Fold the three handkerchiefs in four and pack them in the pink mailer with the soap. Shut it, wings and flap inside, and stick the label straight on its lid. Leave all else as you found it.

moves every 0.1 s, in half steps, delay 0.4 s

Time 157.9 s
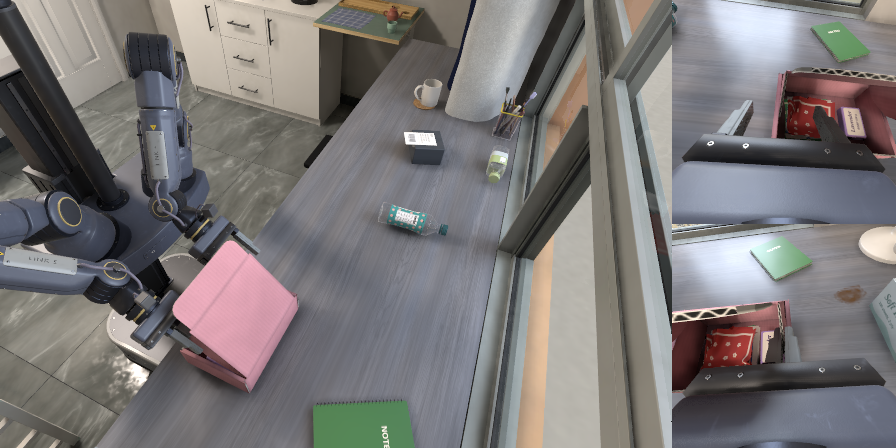C549 R438695329574558466458501409003e341607327 L453690380575557466460499408085e408592443

L511492531499544475500
R498498501 L506492522500538479500e557510539
L502494512499526487500e545510530
L503496505499514491500e526508517
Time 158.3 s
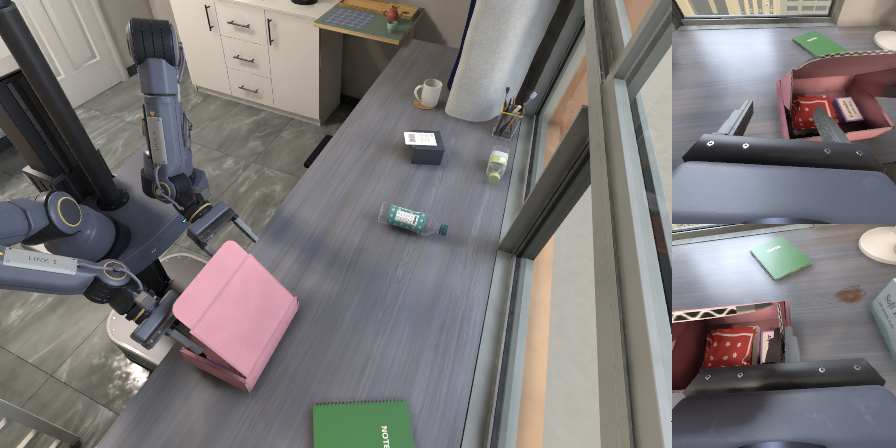C549 R438694329574558466458501409003e341607327 L452686386572547449440506420085e408588450

L501498502500510496500
L495512503503510498500e552522523
L489522501505512497500e601548548
L498510504501510497500e623568577
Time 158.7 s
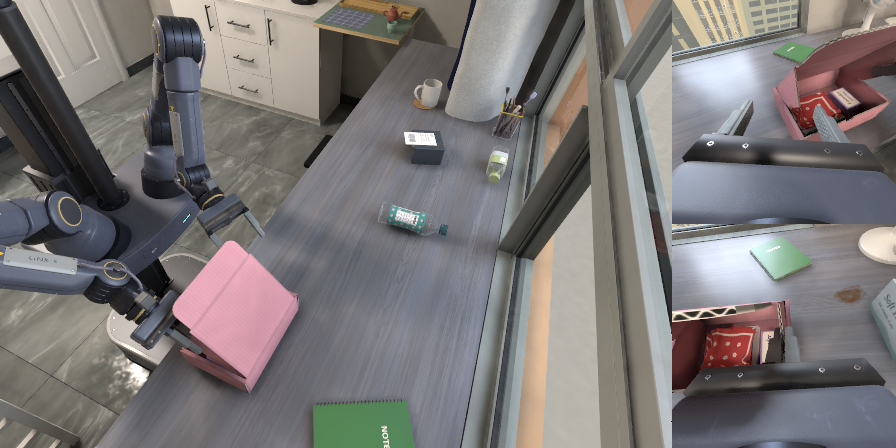C549 R438694328574558466458500409003e341607327 L453685390564539434425514435085e418590458

L507486505497506495500e617580599
L499494503499508494500e616606595
L492508498502512496500e613638589
L500498500498510497500e598660598
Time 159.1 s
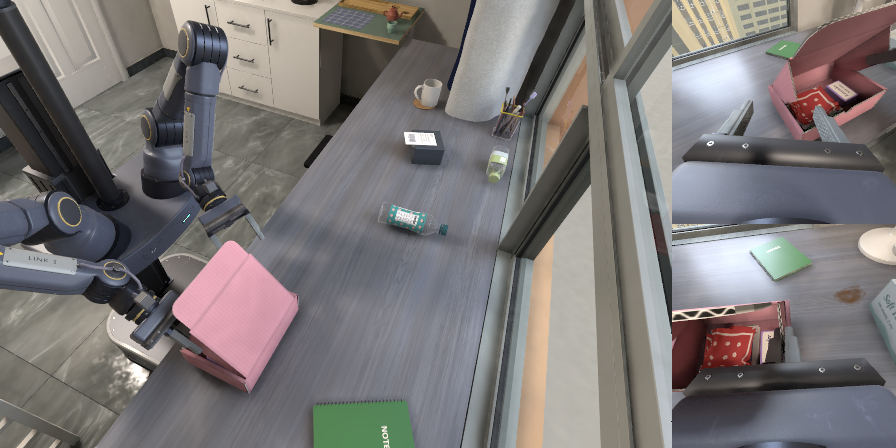C549 R438695328574558466458500409003e341607327 L452688390559539429420518443085e430595463

L513482506493506492500e576680604
L508486507495510491500e555722600
Re502502499 L510488506497512490500e522736579
L513490506498510492500e498692561
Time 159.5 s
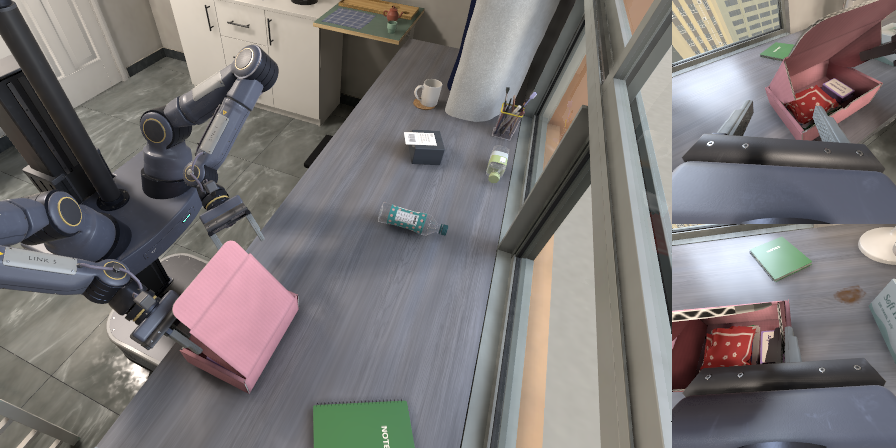C549 R438694328574558466458501409003e341607327 L452688390556538426417520448085e454616482

L509494504498510492500e485614538
L503498501498512492500e485566534
L500498500499514491500e486534529
L503498501500518488500
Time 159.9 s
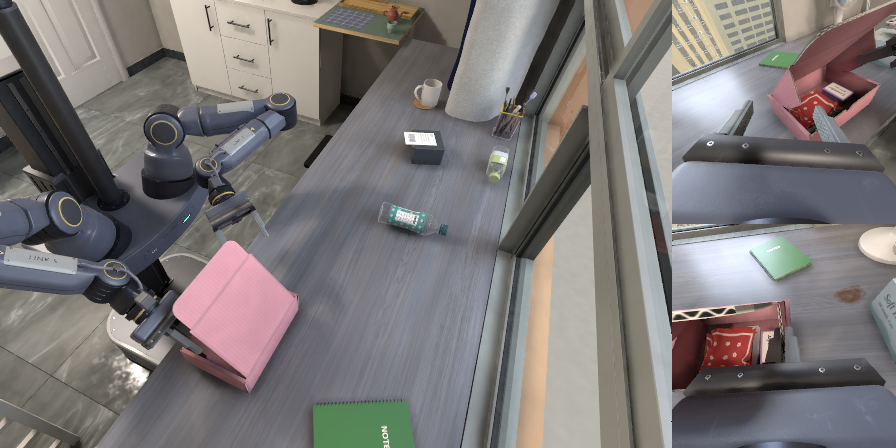C549 R438694329574558466458500409003e341607328 L455685391553533422415523453085e465659502

L507500500499530482500e476504560
L511500499499540478500e471504570
L513502499499546475500e471490563
L512502498501546474500e483458547
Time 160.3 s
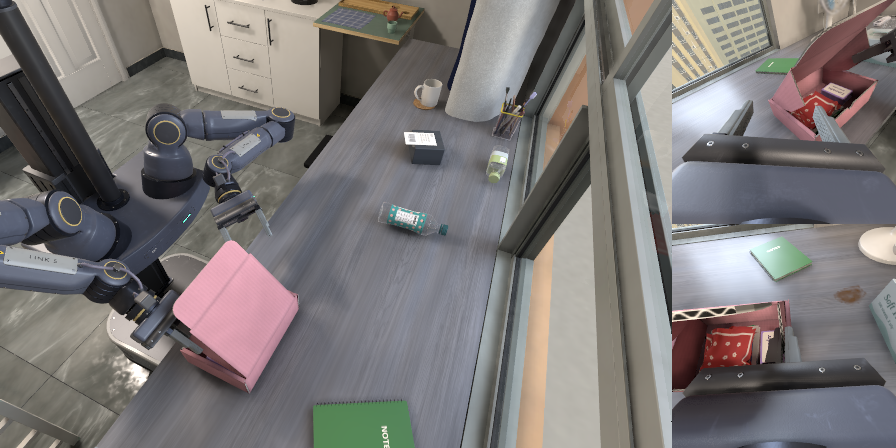C549 R438694329574558466458500409003e341607328 L456684391548530418413527459085e462676509

L510502497499546475500e494428529
L506500494499546475500e503396505
L506500494499546475500e509370479
L503502485499544475500e513370446
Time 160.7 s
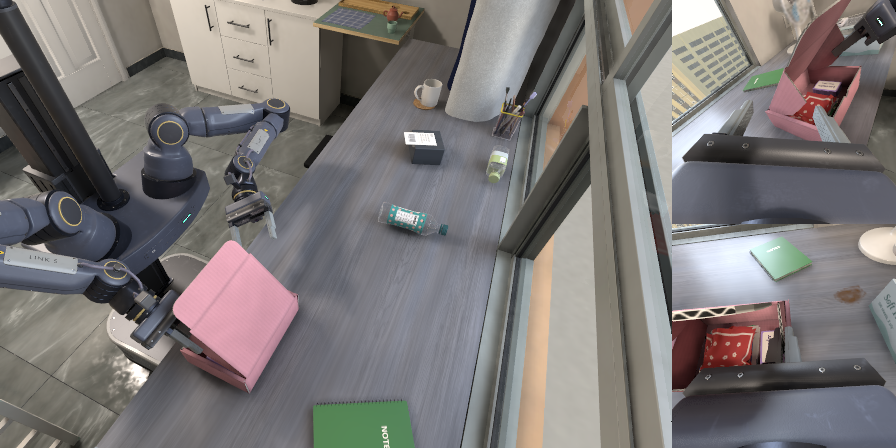C549 R438694329574558466458500409003e341607328 L459685391529524407410541483085e457675522

L499506466499544475500
L491512452500538479500
L486512448500522488500
L485512449
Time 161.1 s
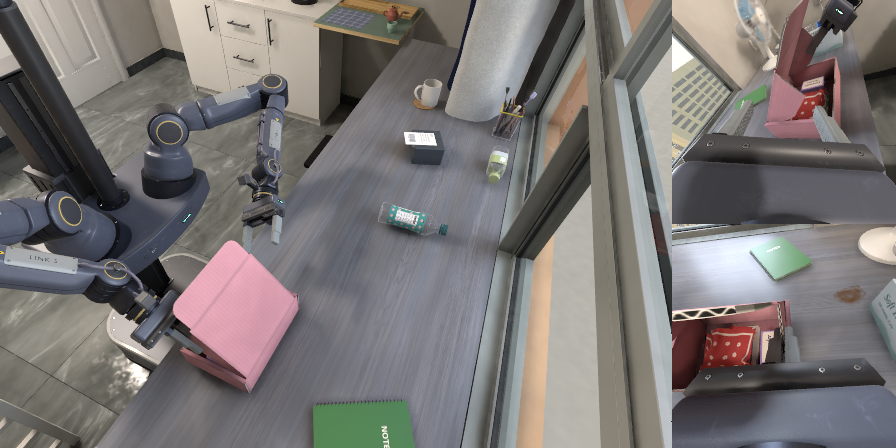C549 R438694329574558466458500409003e341607328 L461686390498521402420558514085e457656523

L486510451
L488510459
L493504476
hold
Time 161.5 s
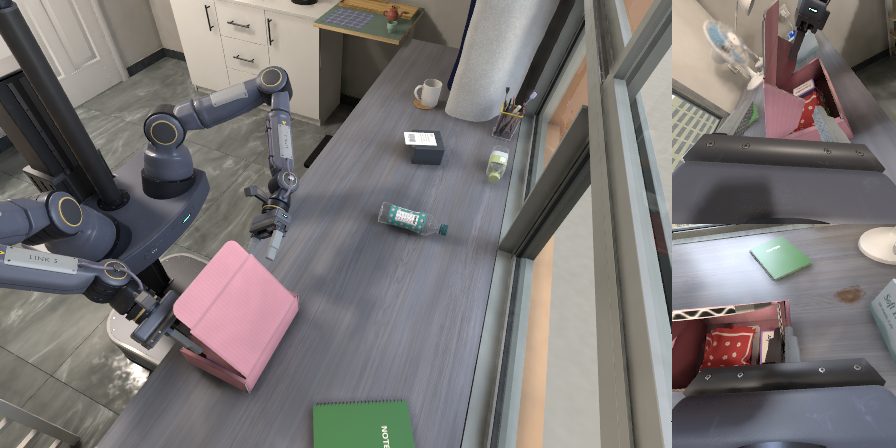C549 R438695329574558466458500409003e341606328 L460688380480523405433568530085e462642507

hold
hold
L499498503500500500471
hold
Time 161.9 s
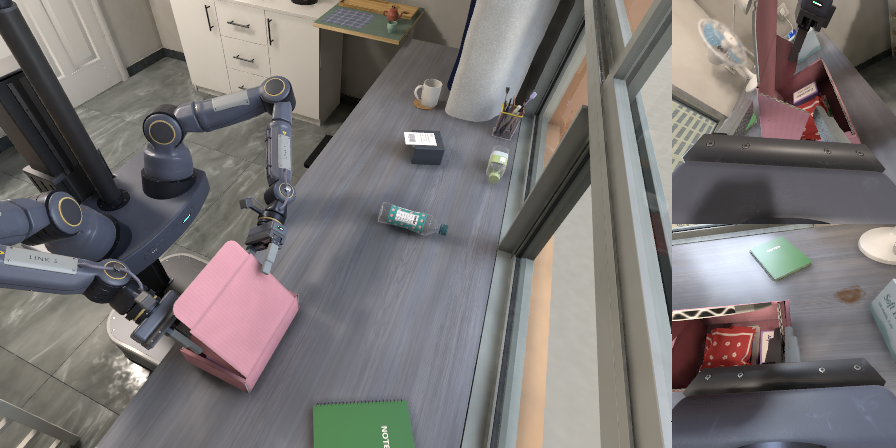C549 R438694329574558466458500409003e341606328 L458690372480523405433567530085e464645500

hold
hold
hold
hold
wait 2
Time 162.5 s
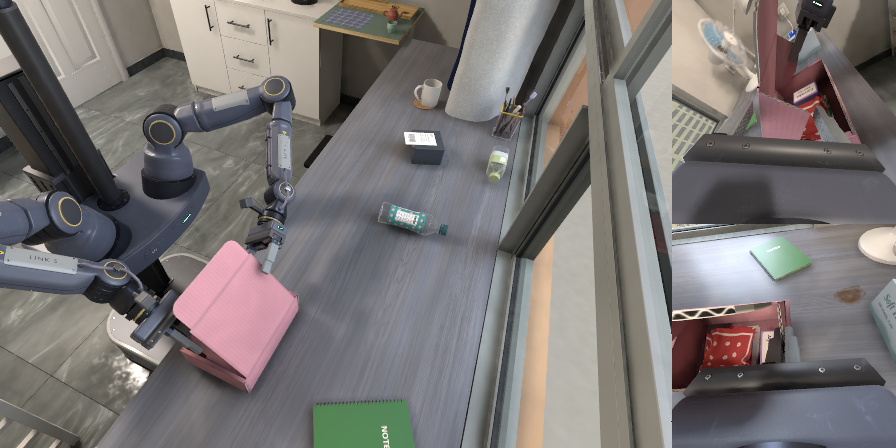C549 R438694329574558466458500409003e341607328 L458690372480523405433567530080e464645500

L498500501500500500496
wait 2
R499498503499500498540
R499498503499500498540
R499496503502500499540
R499496503502500499540 L498498501
R498498501499500498536
hold
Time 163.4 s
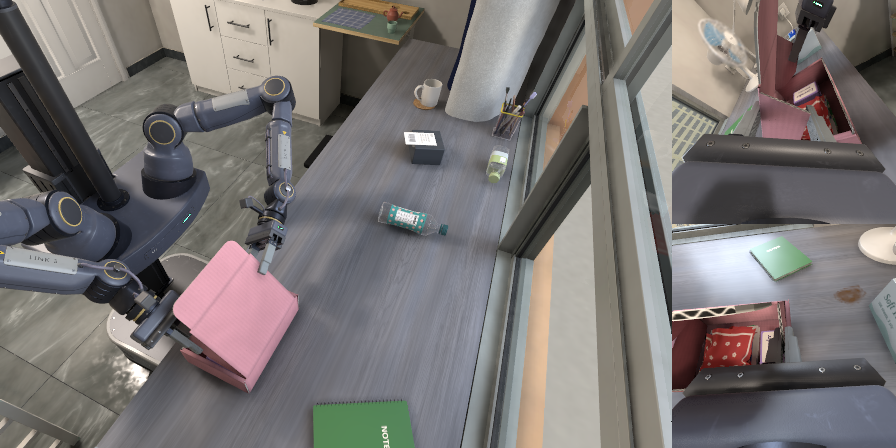C549 R438695329574558466458500409003e341607328 L458690372480523405433567530060e464645500

R498500501500500500500
hold
hold
hold
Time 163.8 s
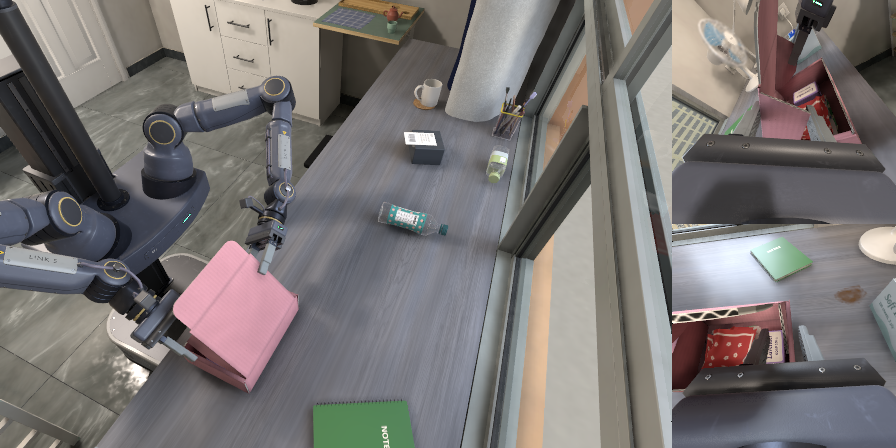C549 R438694329575557466458501409048e341607328 L459690372480523405432567530060e464645500

Re496508493
Re486524480
Re478540469
Re475548464
Re475554464
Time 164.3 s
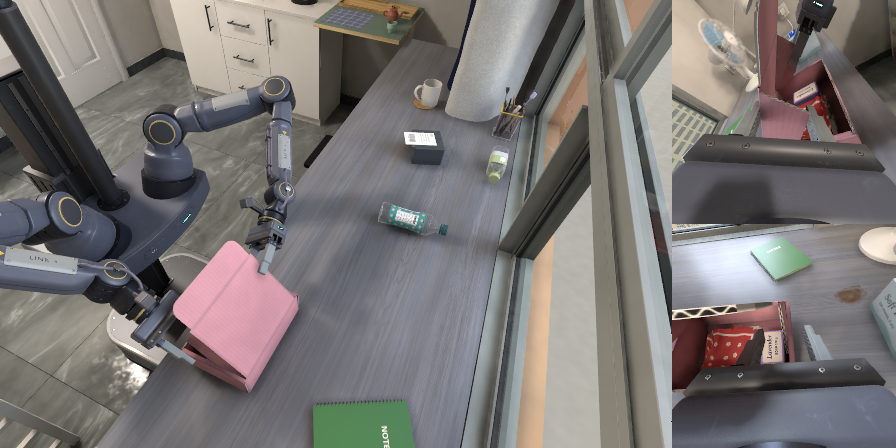C549 R438695329575557466458501409055e341607328 L459690372480523405432567530060e464645500

Re475560464
Re476566466
Re476572466
Re477578467
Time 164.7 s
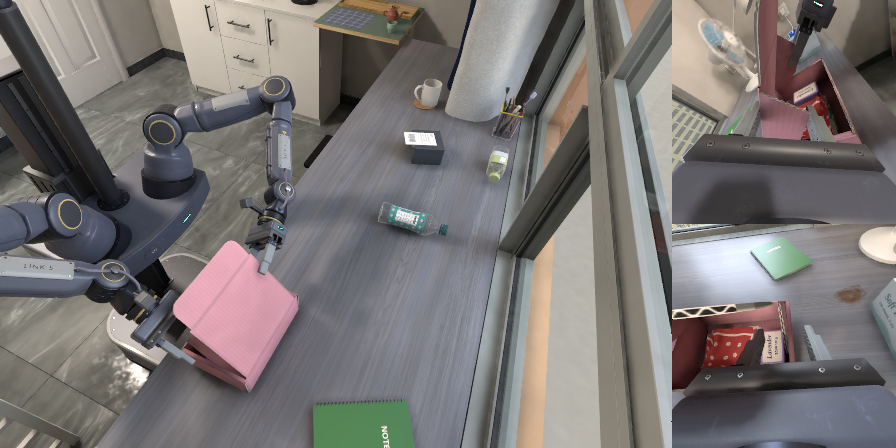C549 R438695329575557466458501409055e337614322 L458690372480523405432567530060e464645500

Re480584470
R497496502e482582476
R490490506e482546489
R478482510
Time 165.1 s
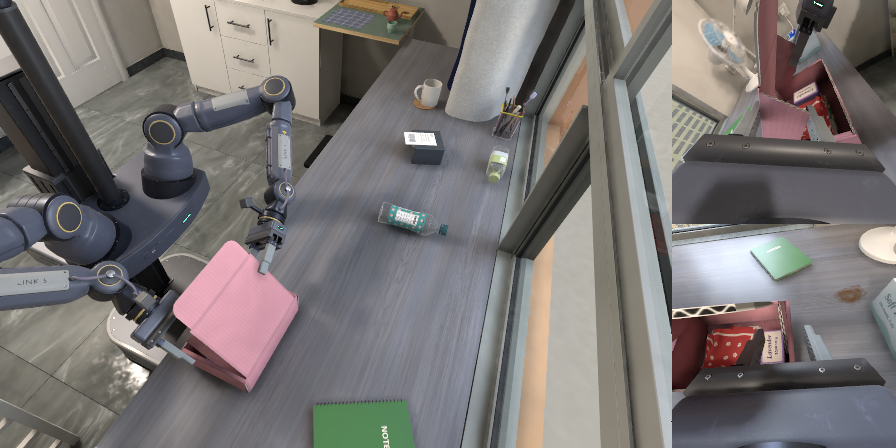C549 R438694329575557466458501409055e332627315 L458690372480523405432567530060e464645500

R464470518
R453460522500498500500
R450456517492488507500
R452452509484474516500
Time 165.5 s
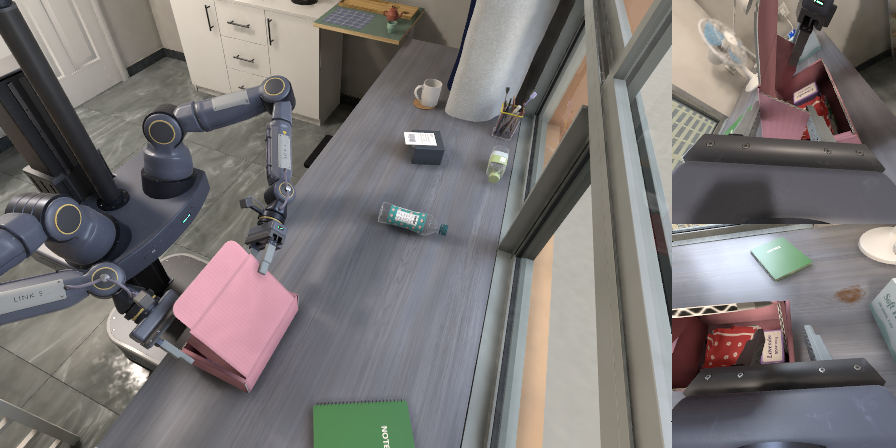C549 R437694329575557466458501409055e327641311 L458690372480523405432567530060e464645500

R456450504479464524500
R461452504478462526500
R473456506479464524500e477402601
R484458509480464521500e480466546
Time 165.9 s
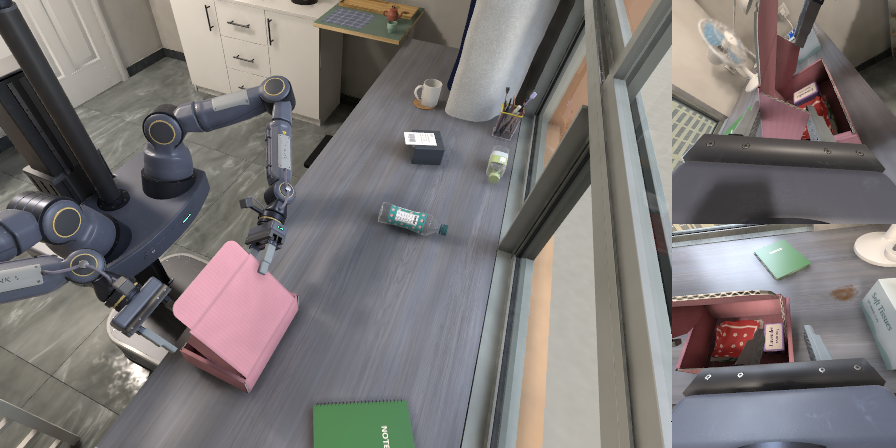C549 R428687332575558468461498408055e317631317 L458690372480523405432567530060e464645500

R502460515481462523500e493508495
R518458524478460526500e520512475
R534460531476460527500
R540460534475458526500
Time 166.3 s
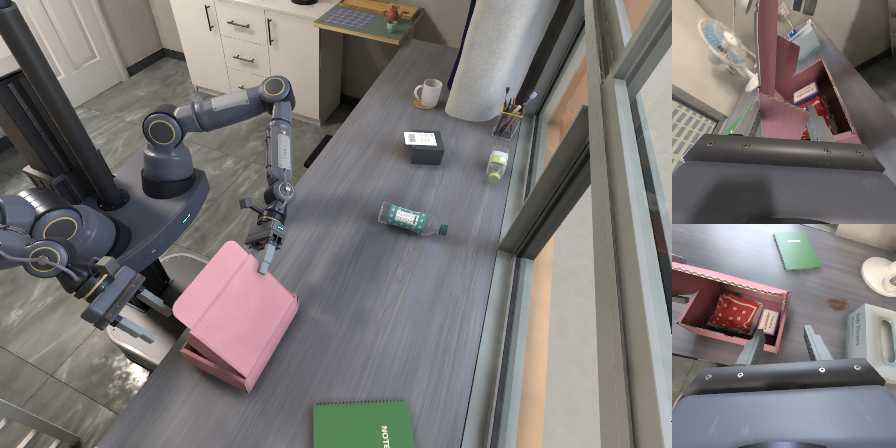C549 R420677333571567477488479403055e308605340 L458690372480523405432567530060e464645500

R539460533475458526500
R538460531476458527500
R537460529476460527500
R538458531475460526500
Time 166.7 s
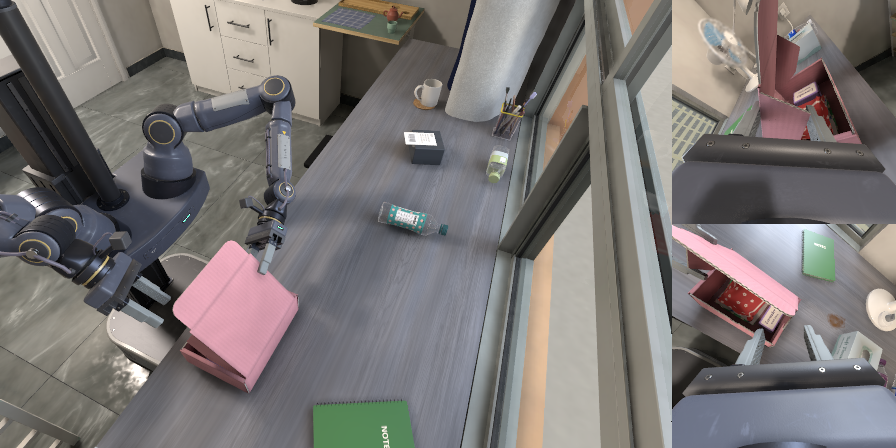C549 R423669337565575484515467407055e311605337 L458690372480523405432567530060e464645500

R540464530477460525500
R543474531477460525500
R555504531478464522500e609520477
R567536533480468521500e624536475
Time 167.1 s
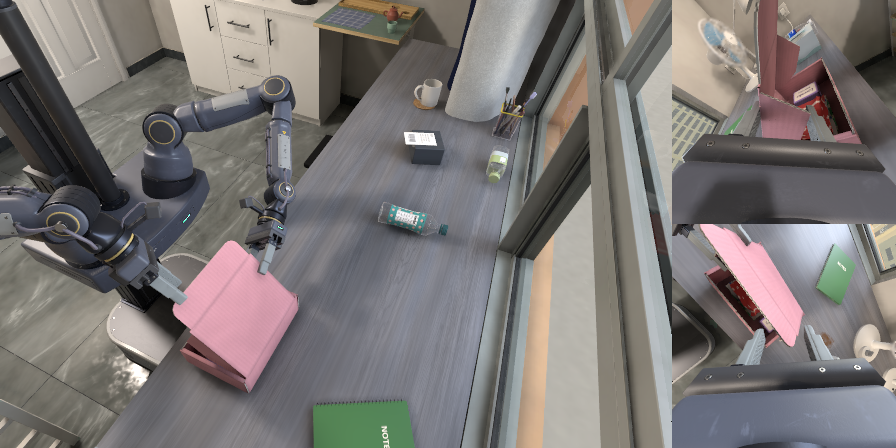C549 R432660344552585488553458426055e326602334 L458690372480523405432567530060e464645500

R555542524487478514500
R523518512
R500500504497498499500
hold
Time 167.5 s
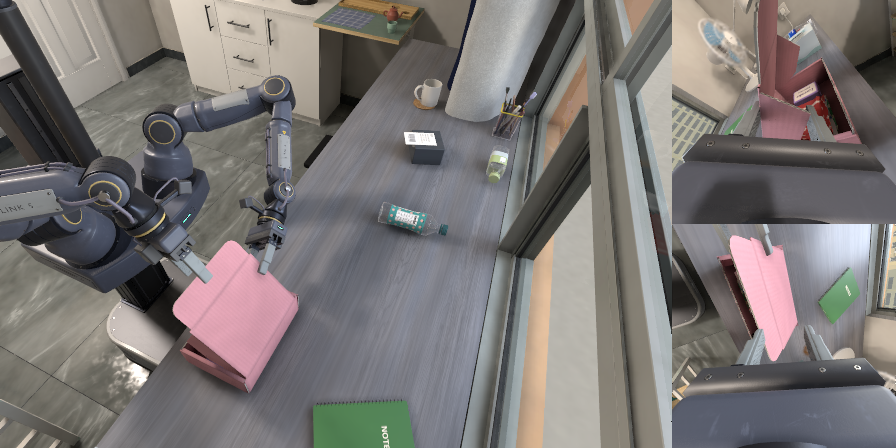C549 R442656350539591487578459452055e345602332 L458690372480523405432567530060e464645500

hold
R488510507
R476524511502500499500
R474532510
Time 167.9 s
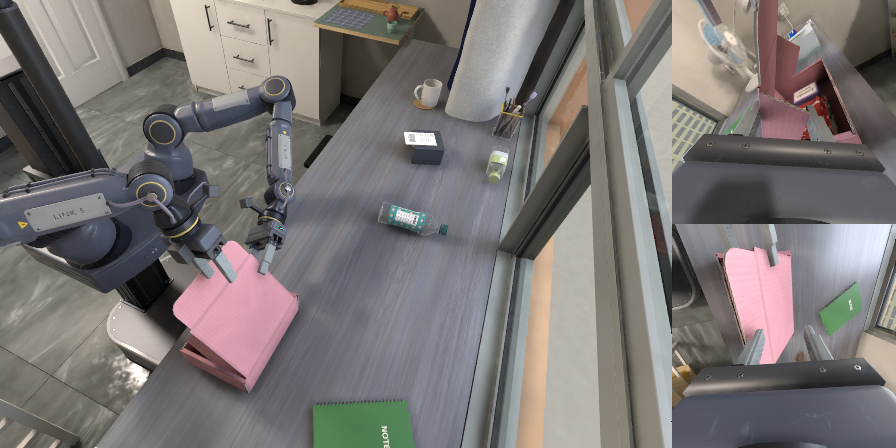C549 R449662352534593485584462462055e357606330 L459690372480523405432567530060e464645500

R478536510
R485542506
R490546503
R496548500e512518484
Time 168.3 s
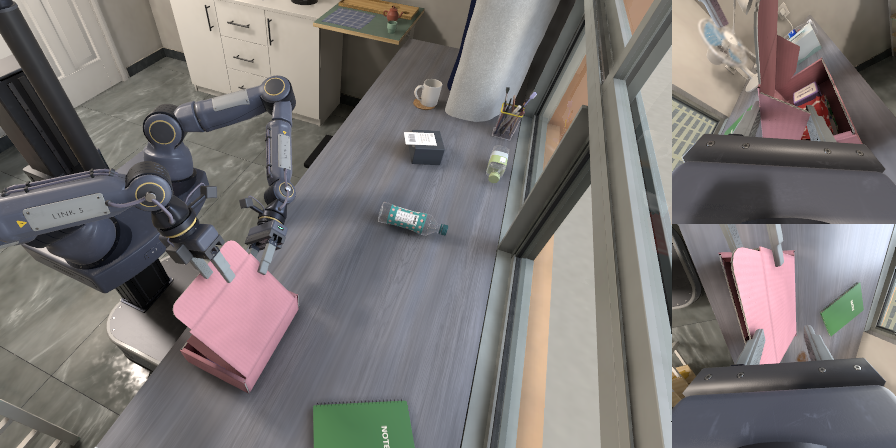C549 R447664354535593485584462462055e356606330 L458690372480523405432567530060e464645500

R501548497e516522484
R509544495e522524485
R517540493
R524534489
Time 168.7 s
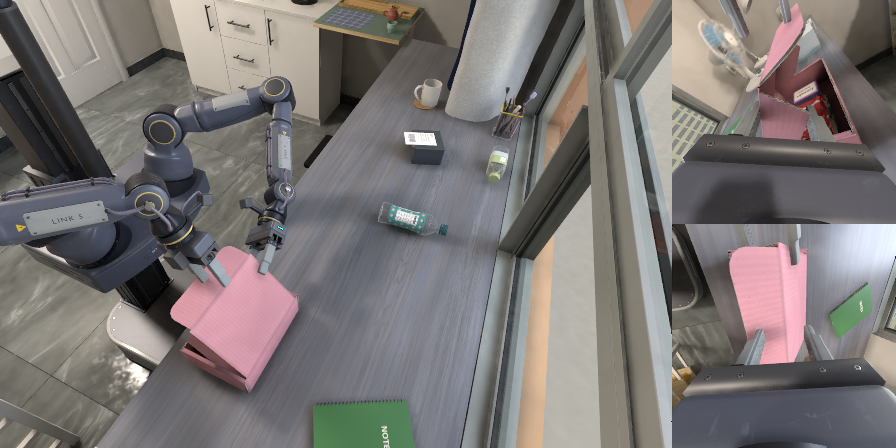C549 R444670355535593485584462462055e354606329 L459690373480523405433568530060e464645500

R529528486
R520516491
hold
hold
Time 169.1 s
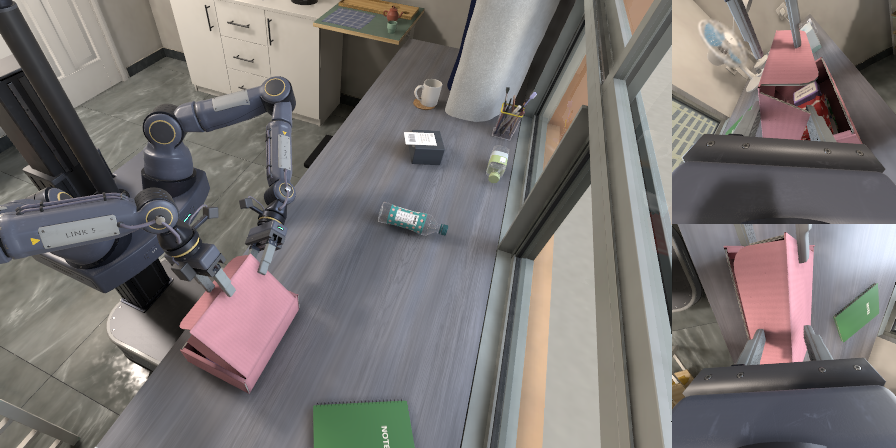C549 R445679355535593485584462462054e358610327 L459690372480523405433568530060e464646500

R502500499
R502500499499500498475
hold
R502502499500500500500
